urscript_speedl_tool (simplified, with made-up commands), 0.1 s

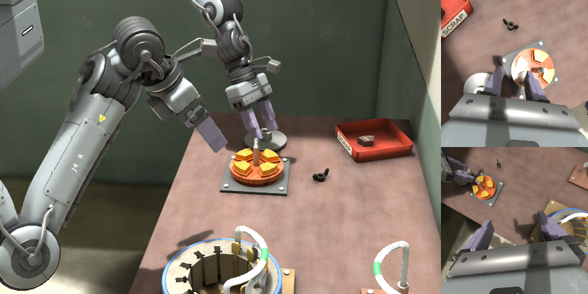R -47 493 917, 43 87 25, 48 1 -88, 94. L 78 650 1199, 34 89 -32, -69 0 -73, 46. Base. Camera 740, -2 50 87, 100 3 0

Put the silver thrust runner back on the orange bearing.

right: speedl(in_tool([0.000, 0.000, 0.000, 0.00, 0.00, 0.00]), a=5)
right: rq_move(0)
left: speedl(in_tool([-0.054, -0.087, -0.005, 0.49, 0.00, -0.94]), a=5)
left: rq_move(110)
set_base([0.000, 0.000, 0.00])
